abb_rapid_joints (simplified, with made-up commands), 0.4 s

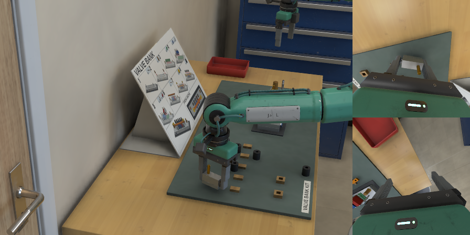R joints 92 15 -85 68 -90 96 -127, 704 -51 151, 0 0 -100, 0 -100 0, 110. L joints 79 77 -84 47 92 -84 -124, 490 838 42, 0 -1 -100, 100 -6 0, 58. Torso joints 571. Base. Camera -92 1880 837, 50 -74 -46, -82 -57 2
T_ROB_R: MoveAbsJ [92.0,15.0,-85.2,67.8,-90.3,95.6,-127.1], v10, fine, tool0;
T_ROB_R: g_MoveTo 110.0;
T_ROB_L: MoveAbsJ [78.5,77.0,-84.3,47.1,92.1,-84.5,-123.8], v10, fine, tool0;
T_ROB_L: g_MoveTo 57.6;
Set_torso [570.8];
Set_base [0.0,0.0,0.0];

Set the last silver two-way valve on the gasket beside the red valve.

T_ROB_R: MoveAbsJ [92.0,15.0,-85.2,67.8,-90.3,95.6,-127.2], v10, fine, tool0;
T_ROB_L: MoveAbsJ [80.0,77.3,-83.5,47.5,90.9,-86.3,-123.7], v40, fine, tool0;
T_ROB_L: g_MoveTo 47.6;
